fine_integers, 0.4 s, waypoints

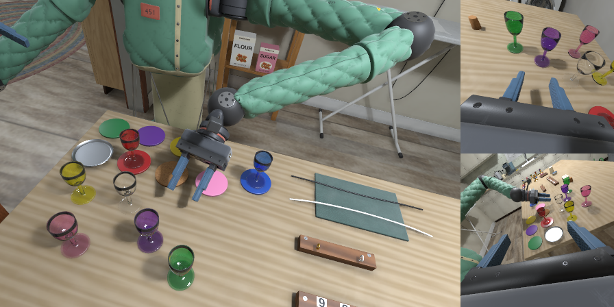R 606 -233 206, 21 93 -29, 93 -28 -23, 110. L 770 169 56, 80 -33 -50, -38 -93 -1, 48. Camera 1097 212 519, -70 8 -71, -4 99 14
60559,-23298,20570,-17054,-10589,-10383,11000,77039,16891,5615,25203,-4992,14558,4801

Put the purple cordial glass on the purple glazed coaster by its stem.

60598,-23255,20554,-17052,-10598,-10390,11000,84991,12774,3656,23500,-7850,13625,4801
